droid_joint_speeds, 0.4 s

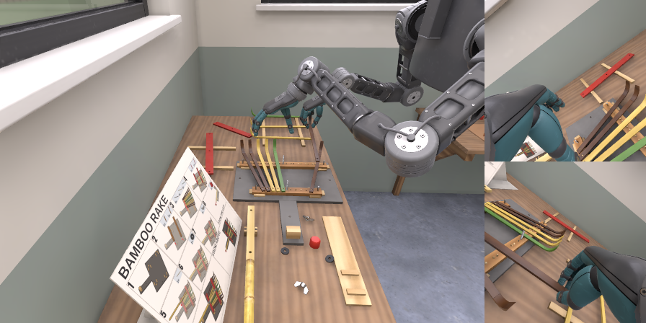R joints -24 16 -10 137 -2 -74 19, 368 -216 112, 0 -2 -100, 100 -1 0, 8, tips 16 36 124, 24 59 125, 6 59 125, -10 43 56. L joints 48 27 -59 107 23 -89 60, 548 60 219, 0 0 -100, -100 0 0, 96, tips 15 12 123, 21 -106 124, 4 -106 125, -13 -107 122. Torso joints 457. Base. Camera 623 936 650, 3 -84 -54, -100 -3 0

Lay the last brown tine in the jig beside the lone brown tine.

[0.30, -0.08, -0.83, -0.39, -0.88, -0.24, 1.04, 1.00, 0.000, 0.000, 0.000, 0.000, 0.000, 0.000, 0.000, 0.000, 0.000, 0.000, 0.000, 0.000, 0.00, 0.00, 0.00, 0.00, 0.00, 0.00, 0.00, 0.00, 0.000, 0.000, 0.000, 0.000, 0.000, 0.000, 0.000, 0.000, 0.000, 0.000, 0.000, 0.000, 0.001, 0.000, 0.000, 0.000]
